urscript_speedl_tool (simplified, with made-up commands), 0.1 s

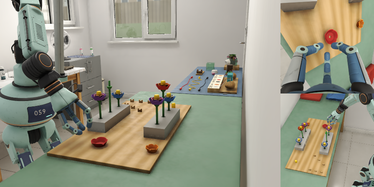R -205 329 846, 52 85 -3, 38 -26 -89, 25, tips 0 -20 147, 18 10 147, -18 10 146. Base. Camera 406, -1 25 97, 100 3 0

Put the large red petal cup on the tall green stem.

speedl(in_tool([-0.002, -0.009, 0.091, 0.00, 0.00, 0.00]), a=5)
rq_move(216)
set_thumb([0.000, 0.020, -0.010])
set_index([-0.030, -0.021, -0.010])
set_middle([0.020, -0.011, -0.010])
set_base([0.000, 0.000, 0.00])
